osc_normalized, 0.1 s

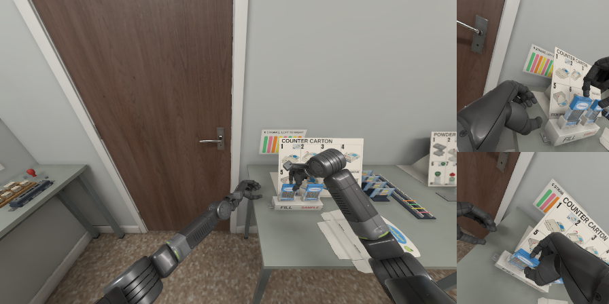R 495 -369 978, 1 0 -100, 98 -18 0, 11, tips 15 28 124, 16 66 125, 7 43 74, -10 41 66, -21 40 59. L 552 -247 903, 1 -91 -42, -96 12 -27, 30, tips 15 -24 125, 21 -69 126, 4 -69 125, -12 -70 122, -27 -72 109. Base. Camera 90 -19 1439, 83 -15 -54, -18 -98 0

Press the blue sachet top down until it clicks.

[-0.001, 0.002, -0.013, 0.000, 0.000, 0.000, 0.77, 0.000, 0.000, 0.000, 0.000, 0.000, 0.000, 0.000, 0.000, 0.000, 0.000, 0.000, 0.000, 0.000, 0.000, 0.000, 0.000, 0.000, 0.000, 0.000, 0.000, 0.000, 0.39, 0.000, 0.000, 0.000, 0.000, 0.000, 0.000, 0.000, 0.000, 0.000, 0.000, 0.000, 0.000, 0.000, 0.000, 0.000, 0.000, 0.000, 0.000]
